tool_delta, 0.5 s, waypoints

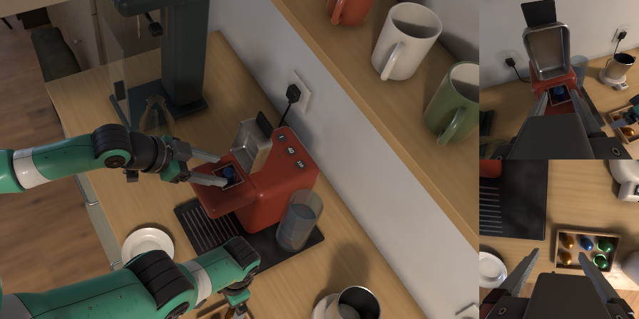R 91 1075 338, 0 100 0, 49 0 -87, 80. L 53 889 552, 78 59 22, 27 0 -96, 47. Base. Camera 1146, 9 83 54, 99 -11 0

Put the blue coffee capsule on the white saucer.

R500500500 L501499529500500500499 B500500500
